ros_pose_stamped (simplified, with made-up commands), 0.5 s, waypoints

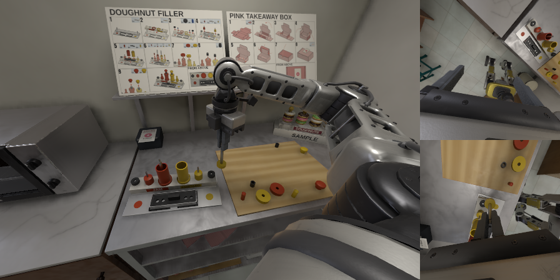R 362 -298 216, -1 0 -100, -100 2 1, 9. L 330 200 468, 0 0 -100, 0 -100 0, 110. Base. Head -38 36. Camera 109 -53 490, 64 -49 -59, -61 -79 0
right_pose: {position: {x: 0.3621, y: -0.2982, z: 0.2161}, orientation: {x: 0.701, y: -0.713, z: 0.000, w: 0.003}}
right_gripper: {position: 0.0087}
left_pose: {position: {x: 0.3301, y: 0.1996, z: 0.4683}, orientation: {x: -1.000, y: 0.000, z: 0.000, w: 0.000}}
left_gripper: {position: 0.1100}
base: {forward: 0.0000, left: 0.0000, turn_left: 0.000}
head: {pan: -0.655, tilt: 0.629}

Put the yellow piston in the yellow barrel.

right_pose: {position: {x: 0.4519, y: -0.1869, z: 0.2238}, orientation: {x: 0.702, y: -0.712, z: 0.000, w: 0.001}}
right_gripper: {position: 0.0000}
left_pose: {position: {x: 0.3301, y: 0.1997, z: 0.4683}, orientation: {x: -1.000, y: 0.000, z: 0.000, w: 0.000}}
head: {pan: -0.654, tilt: 0.628}
